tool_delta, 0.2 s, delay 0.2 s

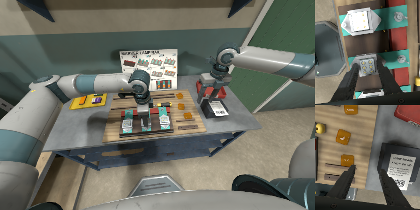R 269 436 414, 0 100 0, 99 0 11, 59. L -65 495 317, 0 100 0, -11 0 99, 45. Base. Camera 579, 0 76 66, 100 0 0

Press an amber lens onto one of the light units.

R489436559500500494504 L511503438 B500500500
